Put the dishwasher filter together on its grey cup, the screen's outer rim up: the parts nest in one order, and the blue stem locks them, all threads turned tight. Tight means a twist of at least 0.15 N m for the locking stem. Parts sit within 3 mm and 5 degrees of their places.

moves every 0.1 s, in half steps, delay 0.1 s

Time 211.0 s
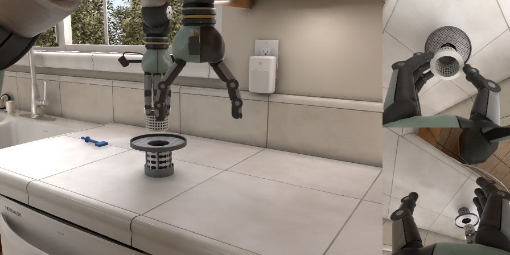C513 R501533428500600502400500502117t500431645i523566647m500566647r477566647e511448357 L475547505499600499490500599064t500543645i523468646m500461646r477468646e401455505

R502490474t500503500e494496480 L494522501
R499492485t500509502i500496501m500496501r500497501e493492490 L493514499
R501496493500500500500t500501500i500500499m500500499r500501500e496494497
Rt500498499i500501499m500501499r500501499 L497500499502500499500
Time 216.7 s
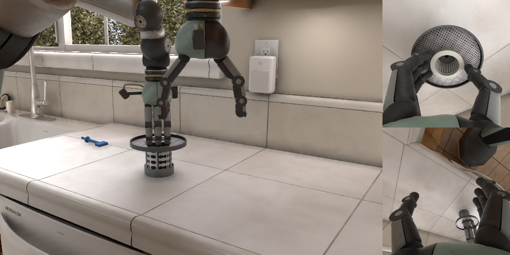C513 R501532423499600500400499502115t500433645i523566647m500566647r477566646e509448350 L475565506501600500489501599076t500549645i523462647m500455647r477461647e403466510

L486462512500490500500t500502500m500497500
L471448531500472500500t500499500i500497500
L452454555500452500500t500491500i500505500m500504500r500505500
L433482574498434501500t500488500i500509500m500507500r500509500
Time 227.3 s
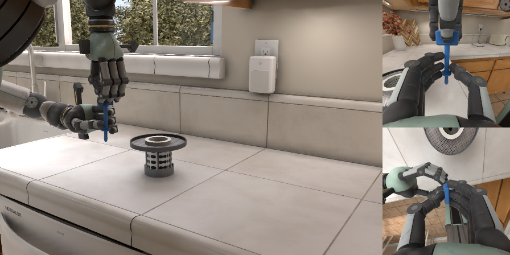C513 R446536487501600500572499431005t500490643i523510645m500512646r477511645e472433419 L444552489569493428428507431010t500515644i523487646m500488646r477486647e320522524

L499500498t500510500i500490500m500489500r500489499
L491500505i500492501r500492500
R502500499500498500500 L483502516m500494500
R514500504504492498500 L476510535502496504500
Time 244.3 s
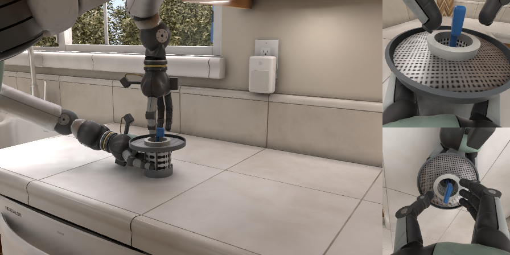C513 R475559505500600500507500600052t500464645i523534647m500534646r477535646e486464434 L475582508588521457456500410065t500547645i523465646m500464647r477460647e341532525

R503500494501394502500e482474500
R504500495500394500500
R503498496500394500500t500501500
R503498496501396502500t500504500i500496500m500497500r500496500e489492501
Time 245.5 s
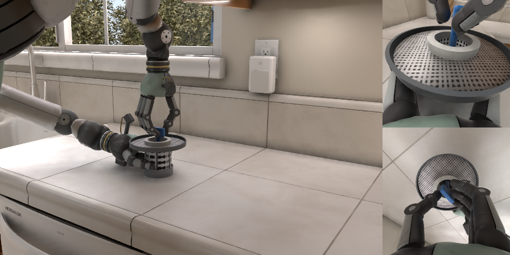C513 R476559506500600500414500449017t500482645i523517647m500517646r477518647e480456434 L475582508588521457456500410065t500547645i523465646m500464647r477460647e341532525

Rt500516492i500493497m500493497r500493497
Ri500493497r500492497
R500498496500502500500t500513494i500492498m500491498r500489497
R500498496500514500500t500511496m500491498
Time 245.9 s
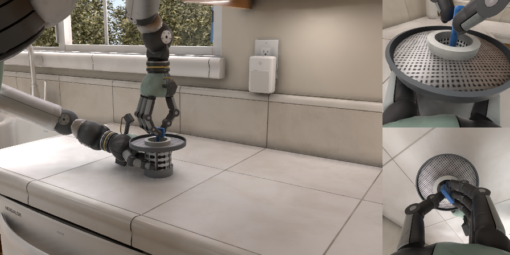C513 R476560506500600500415500447009t500489641i523513644m500516645r477517645e480457434 L475582508588521457456500410065t500547645i523465646m500464647r477460647e341532525

R500498496500532500500m500491498
R501498493500556500500t500511496i500497500m500490498r500491498
R501498493500578500500i500497500m500489497r500491497
R499498494500588500500t500512495r500490497
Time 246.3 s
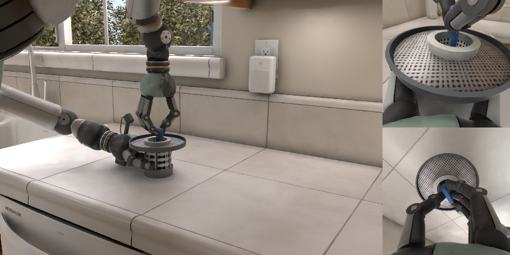C513 R476560506500600500405500468007t500491642i523508643m500515645r477515645e481458434 L475582508588521457456501410065t500547645i523465646m500464647r477460647e341532525

R499498494499590498500t500513494i500497499m500488496r500489496
R499498494499582498500i500497499
R496498493500572500500
R497498495500560500500r500490497
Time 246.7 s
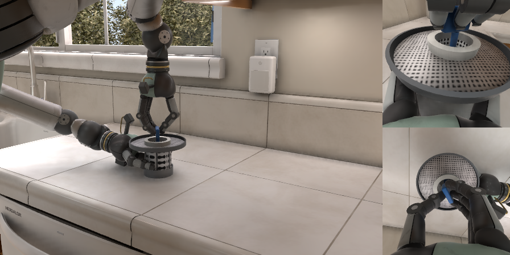C513 R476560506500600500405500532006t500491642i523507644m500515646r477514646e485464434 L475582508588521457456500410065t500547645i523465646m500464647r477460647e341532525

R499498494499554498500
R499498494499548498500
R497498495500548500500
R497498495500548500500i500496499m500487495r500489496e496500502
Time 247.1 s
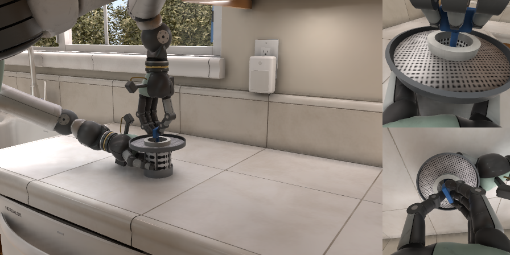C513 R475560505500600500426500568006t500491642i523507644m500515646r477514646e487467434 L475582508588521457456501410065t500547645i523465646m500464647r477460647e341532525

R498498496500548500500e490492503
R496498497500548500500
R498498496500548500500e497506504
R498498496500548500500e495498503
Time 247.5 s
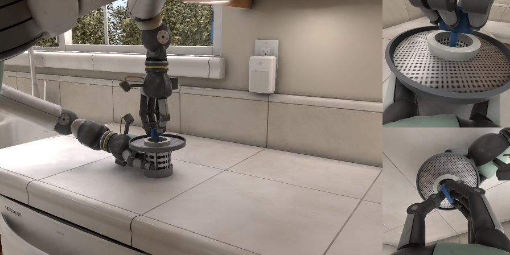C513 R475560505500600500455500589007t500490642i523506644m500515646r477514646e487467434 L474582508588521457456500410065t500547645i523465646m500464647r477460647e341533525

R498498496500546500500
R498498496499538498500
R498498496499526498500
R498498496500518500500
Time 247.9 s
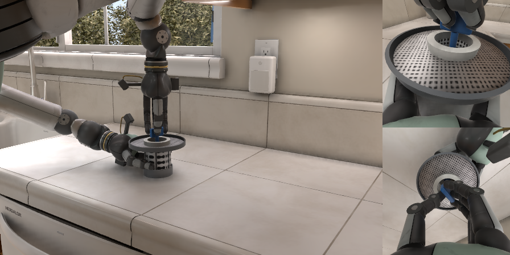C513 R475560505500600500486500599008t500490643i523504643m500515646r477514646e487467434 L474582508588521457456500410065t500547645i523465646m500464647r477460647e341533525

R501498497500494500500 L501498497500500500500
R503500496
hold
hold
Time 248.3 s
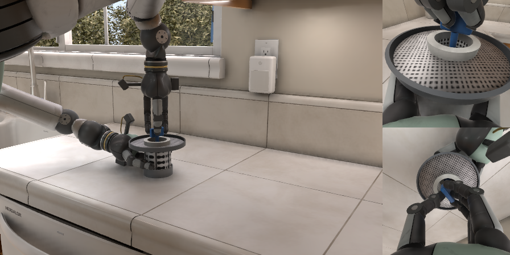C513 R475560505500600500486500599008t500490643i523504643m500515646r477514646e487468434 L474582508587521456455500411065t500547645i523465646m500464647r477460647e341532525

hold
R500496496t500508497m500492497r500494498 L498498496t500487499i500507499m500507499r500508499
Rt500501500i500499500m500499500r500499500 L497498499t500499500i500501500m500501500r500501500
Rt500499500i500501500m500501500r500501500 Lt500501500i500499500m500499500r500499500
hold
R500496496t500499500i500502500m500501500r500501500 L498498496t500499500i500499500m500499500r500499500
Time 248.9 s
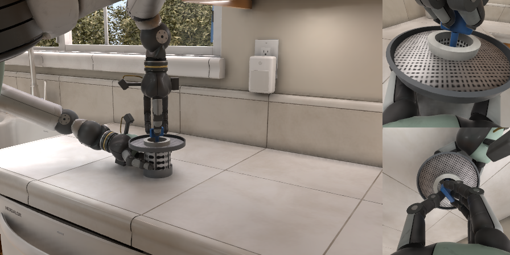C513 R475560505500600500486500599010t500489643i523504643m500517647r477515647e487468434 L474582508587521456455500411068t500549645i523464646m500463647r477460647e341532525

Ri500502500 Lt500500501i500499500m500499500r500499500
Rt500496499i500505500m500504499r500504499 Lt500504500i500495500m500495500r500495500
R500494496t500488500i500514502m500508499r500509499 Lt500508500i500488500m500488500r500491500
R500488496t500484501i500518503m500513499r500513499 Lt500510500i500484500m500485500r500488500
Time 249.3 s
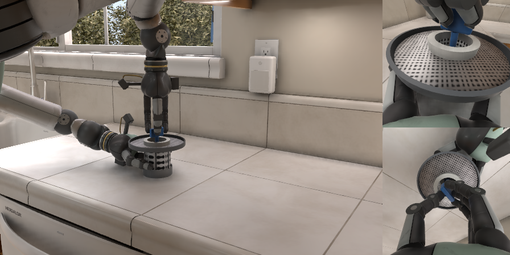C513 R475559505500600500486500599014t500487643i523507643m500519647r477517647e487467434 L474582508588521457456500410071t500550645i523462646m500461647r477458647e341532525

R499480494t500484502i500519503m500512500r500512500e492480497 L496498497t500511500i500484500m500485500r500488500
R497464486m500507500r500507500e491464491 L489498501t500511500i500486500m500487500r500488500
R496450475m500501501e500460479 L477498508t500511500i500488500m500488500r500489500
R502454452i500504500e522466461 L459498517t500507500i500491500m500491500r500492500
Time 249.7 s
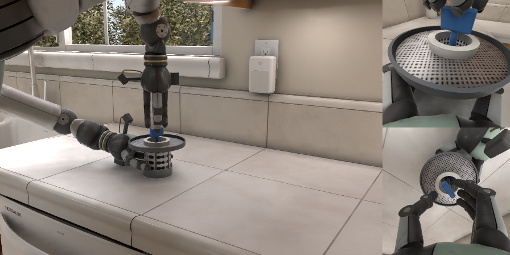C513 R475555504500600500486500599042t500472645i523526646m500531646r477529646e486463433 L473582508588520457456500410100t500561645i523444647m500444647r477444647e340532525

R507460428e534460444 L443498525
R509472414m500499500e538458435 L434498530t500501500
R508478408e541466431 L429496533t500499500
R508482408 L427486534
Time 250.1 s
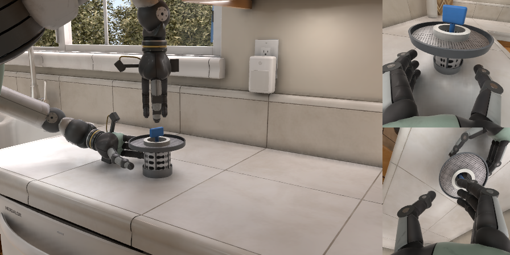C513 R475547491500600500486500599043t500469645i523530647m500530647r477530646e493453421 L462582514588521457456500410115t500568645i523436647m500436647r477436647e331529525

R509482409 L426476535
R510480411 L430460535
R509482418 L438450528
R506488438 L456456519
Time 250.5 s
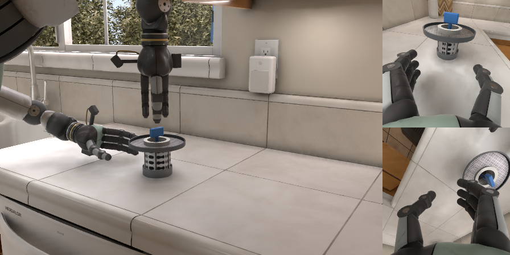C513 R477543472500600500486500599043t500469645i523530647m500530647r477530646e503449404 L445577522588521457456500410114t500567645i523436647m500435647r477436647e318522523

R505492461 L474472511
R501496481 L489486506
hold
R501500497 L500498500
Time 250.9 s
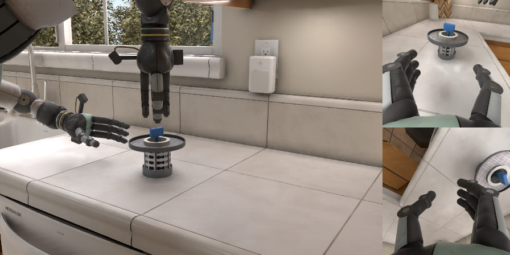C513 R478541463500600500486500599043t500469645i523530647m500530647r477530646e506449396 L439571525588521457456500410114t500567645i523436647m500435647r477436647e312517522

hold
hold
hold
L500498496
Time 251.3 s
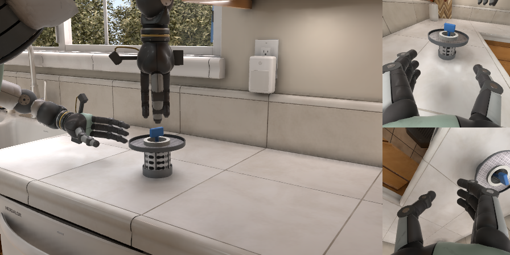C513 R478541463500600500487500599043t500469645i523530647m500530647r477530646e506449396 L439571525588521457456500410114t500567645i523436647m500435647r477436647e312517522

L498498496
L498498496
hold
hold
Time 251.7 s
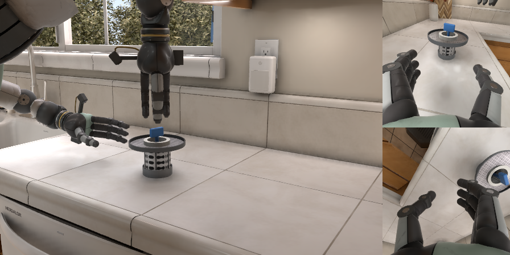C513 R478541463500600500487500599043t500469645i523530647m500530647r477530646e506449397 L438571525588521457456500410114t500567645i523436647m500435647r477436647e312517522

hold
hold
hold
hold
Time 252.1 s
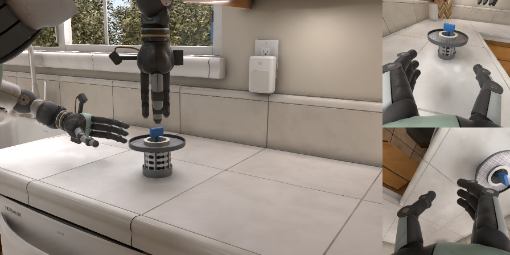C513 R478541463500600500486500599043t500469645i523530647m500530647r477530646e506449397 L438571525588521457456500410114t500567645i523436647m500435647r477436647e312517522

hold
hold
hold
hold
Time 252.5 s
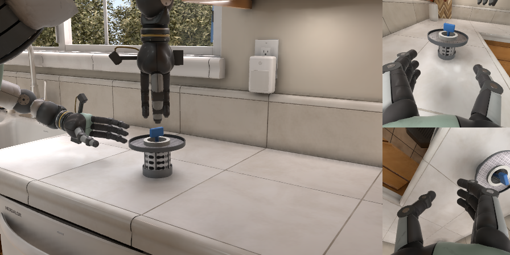C513 R478541463500600500487500599043t500469645i523530647m500530647r477530646e506449397 L438571525588521457456500410114t500567645i523436647m500435647r477436647e312517522

done
